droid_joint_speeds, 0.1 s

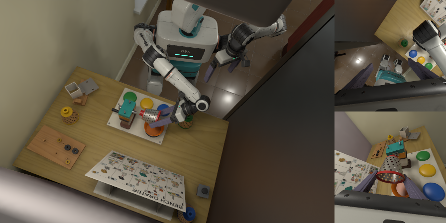R joints 121 -11 -124 63 -79 113 -7, 523 -131 173, 14 -78 -61, -82 25 -51, 90. L joints 160 25 -118 84 -30 107 -98, 340 140 359, 0 0 -100, 50 -87 0, 128. Torso joints 330. Base. Camera 923 -182 1171, -41 10 -91, -5 99 13

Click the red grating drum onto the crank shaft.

[-0.13, 0.01, -0.05, 0.11, -0.03, -0.10, 0.16, 0.41, 0.00, 0.01, 0.00, 0.00, -0.01, 0.00, -0.01, 0.00, 0.000, 0.000, 0.000, 0.00]
